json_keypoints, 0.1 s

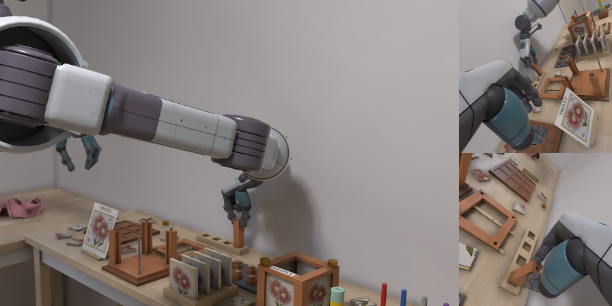R 802 132 106, 14 1 -99, -7 100 0, 6, tips 21 39 153, 23 77 155, 9 54 92. L 434 474 271, 13 -12 -98, -71 68 -17, 36, tips 22 -30 153, 34 -86 155, 9 -86 154. Base. Camera -369 -1225 652, 63 76 -18, 77 -64 2
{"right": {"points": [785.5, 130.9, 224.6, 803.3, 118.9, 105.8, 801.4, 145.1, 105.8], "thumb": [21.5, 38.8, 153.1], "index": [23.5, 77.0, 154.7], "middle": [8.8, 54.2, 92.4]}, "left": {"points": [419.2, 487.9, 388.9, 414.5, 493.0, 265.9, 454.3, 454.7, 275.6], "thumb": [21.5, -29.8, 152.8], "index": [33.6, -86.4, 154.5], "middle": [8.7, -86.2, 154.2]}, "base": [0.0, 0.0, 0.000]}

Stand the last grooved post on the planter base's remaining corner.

{"right": {"points": [785.5, 131.0, 235.6, 803.0, 122.0, 116.8, 801.6, 142.0, 116.8], "thumb": [22.5, 53.8, 148.1], "index": [25.5, 62.0, 149.7], "middle": [8.8, 53.1, 88.9]}, "left": {"points": [419.3, 487.6, 389.3, 414.6, 492.8, 266.2, 454.6, 454.3, 276.0], "thumb": [21.7, -29.9, 153.0], "index": [33.6, -85.9, 154.6], "middle": [8.7, -86.5, 154.3]}}
